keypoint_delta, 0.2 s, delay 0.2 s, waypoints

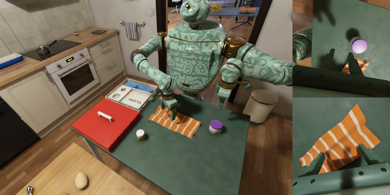R 66 622 590, 1 100 0, -46 1 89, 94. L 337 548 552, 0 100 1, -53 0 -85, 37. Base. Camera 681, -6 64 77, 100 10 0

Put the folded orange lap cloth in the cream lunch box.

R538514488544500533456500467 L501500500498499500498500500 B500499500
